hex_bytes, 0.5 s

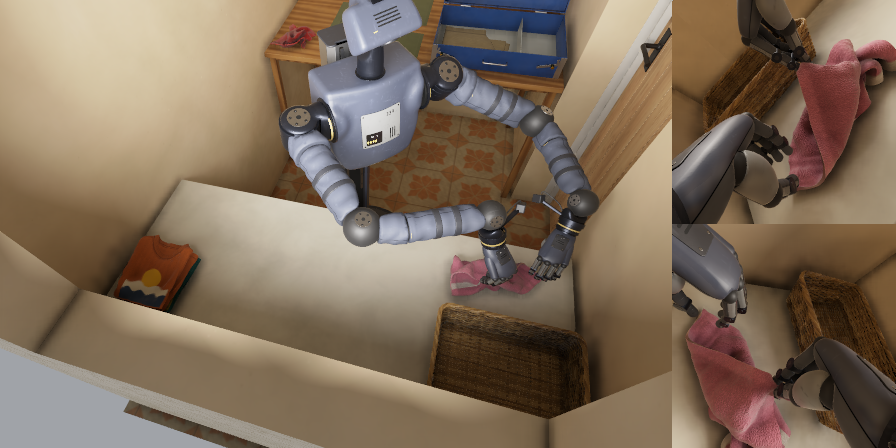R 378 1003 505, -9 98 15, 52 18 -83, 0, tips 14 44 125, 23 55 127, 4 46 125, -13 47 122, -28 49 109. L 525 1049 541, -4 100 -7, 56 8 82, 25, tips 14 -26 124, 22 -67 127, 4 -66 126, -13 -66 121, -27 -68 109. Base. Camera 1110, -5 82 56, 100 6 0

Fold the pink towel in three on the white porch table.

800800800800800800FFF8008008008008008008008008008008008008008008007F18108617EB81A8BC91F8048458067F37AF7F87FE7B17FF7FF7AD8017FE7B1802800800800
